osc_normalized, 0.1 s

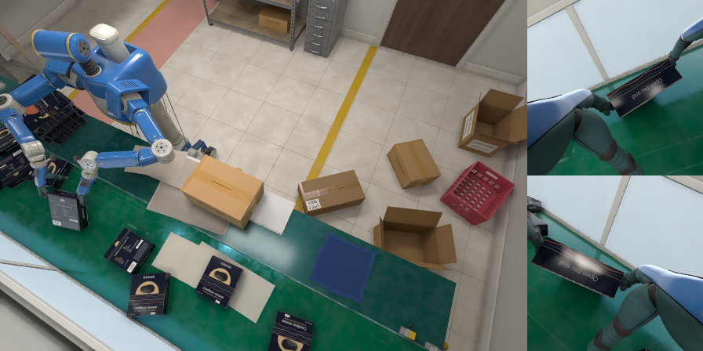R 606 70 900, -4 28 -96, 99 16 0, 96, tips 15 -12 123, 20 106 124, 4 106 125. L 545 234 901, 8 -30 -95, -97 -25 -1, 96, tips 15 12 123, 20 -106 124, 4 -106 125. Base. Camera 512 1301 2130, -35 -25 -90, -50 87 -5

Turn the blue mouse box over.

[-0.106, 0.003, 0.037, 0.014, -0.006, -0.028, -1.00, 0.000, 0.000, 0.000, 0.000, 0.000, 0.000, 0.000, 0.000, 0.000, -0.064, 0.027, 0.038, 0.005, 0.001, -0.055, -1.00, 0.000, 0.000, 0.000, 0.000, 0.000, 0.000, 0.000, 0.000, 0.000, 0.000, 0.000, 0.000]
